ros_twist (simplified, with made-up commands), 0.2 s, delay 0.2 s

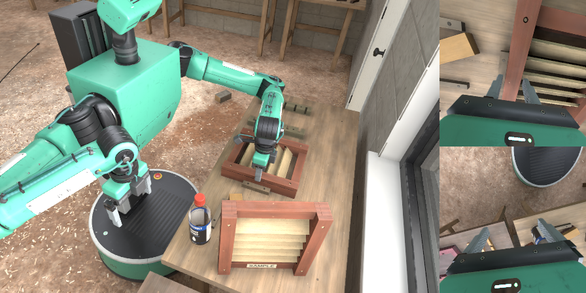R 313 -339 205, 0 0 -100, 0 100 0, 110. L 531 64 61, 1 0 -100, -10 99 0, 44. Base. Camera 717 -672 859, -32 67 -67, 89 46 4

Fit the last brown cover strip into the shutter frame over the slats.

right_twist: {linear: {x: 0.000, y: 0.000, z: 0.000}, angular: {x: 0.00, y: 0.00, z: 0.00}}
right_gripper: {position: 0.110}
left_twist: {linear: {x: -0.002, y: 0.000, z: 0.003}, angular: {x: 0.00, y: 0.00, z: 0.00}}
left_gripper: {position: 0.044}
cmd_vel: {linear: {x: 0.000, y: 0.000}, angular: {z: 0.00}}
